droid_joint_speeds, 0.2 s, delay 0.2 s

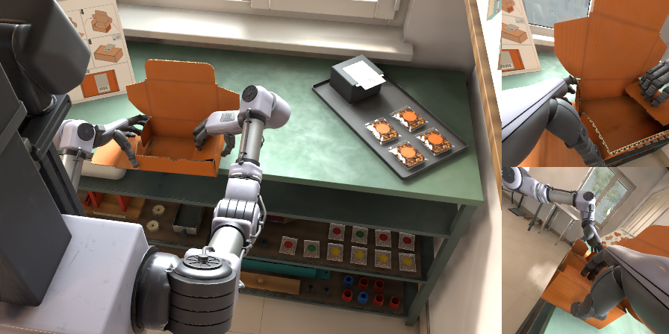R joints 48 -1 62 57 -100 -72, 625 -88 854, 1 33 -94, 1 94 33, 52, tips 15 11 124, 23 77 126, 5 79 125, -13 75 122, -34 75 109. L joints 25 -3 92 32 -75 20, 622 105 834, -1 -71 -71, -100 -1 2, 96, tips 12 20 118, 30 -139 101, 5 -135 115, -16 -108 120, -42 -110 98. Torso joints 357. Base. Camera -281 -364 1866, 64 12 -76, 16 -99 -2

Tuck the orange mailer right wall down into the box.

[0.02, -0.08, -0.03, -0.27, -0.01, -0.05, 0.75, 0.003, 0.007, -0.005, -0.001, -0.019, -0.005, 0.000, -0.018, -0.005, 0.000, 0.005, 0.000, 0.001, -0.018, 0.000, 0.00, 0.00, 0.00, 0.00, 0.00, 0.00, 0.00, 0.000, 0.000, 0.000, 0.000, 0.000, 0.000, 0.000, 0.000, 0.000, 0.000, 0.000, 0.000, 0.000, 0.000, 0.000, 0.000, 0.000, 0.000, 0.00]
